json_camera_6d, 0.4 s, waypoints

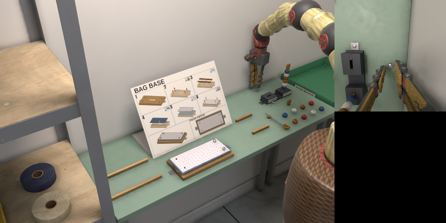R 458 -147 1820, 3 83 56, -58 -44 69, 24. Base. Camera 975, -4 -82 -57
{"arm": {"position": [0.458, -0.147, 1.820], "rotation": [-0.814, 0.347, -0.466, -0.580, -0.439, 0.686], "gripper": 0.024}, "base": [0.000, 0.000, 0.000]}

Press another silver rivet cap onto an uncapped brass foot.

{"arm": {"position": [0.461, -0.124, 1.836], "rotation": [-0.814, 0.346, -0.467, -0.580, -0.438, 0.687], "gripper": 0.021}, "base": [0.000, -0.001, 0.001]}
